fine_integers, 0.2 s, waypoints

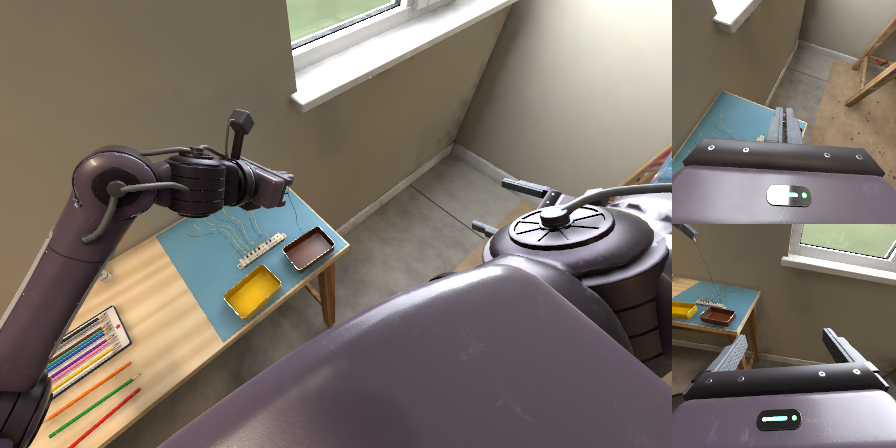R 211 -514 226, 94 15 -32, 23 -95 21, 110. L 471 -185 284, 31 -69 -66, -91 -41 -1, 3. Base. Camera 111 -45 691, 45 -32 -83, -58 -81 0
21119,-51408,22567,24752,4820,18141,11000,47098,-18491,28409,21064,-13698,9644,309,0,0,0

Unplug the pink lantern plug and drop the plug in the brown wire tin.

21120,-51398,22571,24744,4834,18129,11000,45615,-20515,28145,21058,-13672,9660,0,5,1,-1
